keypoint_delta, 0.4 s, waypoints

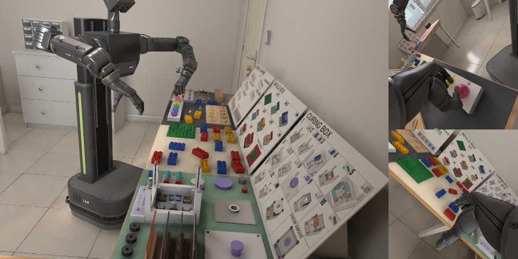R -219 348 1034, 0 100 0, 100 0 6, 81, tips 13 -10 103, 18 89 104, 3 90 105, -11 90 102, -24 88 86. L -57 456 1688, 0 100 0, 45 0 89, 12, tips 14 -22 90, 14 -57 91, 6 -36 62, -8 -34 55, -18 -33 50. Base. Camera 515, 3 36 93, 100 -8 0

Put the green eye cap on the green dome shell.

R500500499500501501500501501t500500500 L534465492491500506506500491t500500500i500500500m500500501r500500500l500500500 B500500500
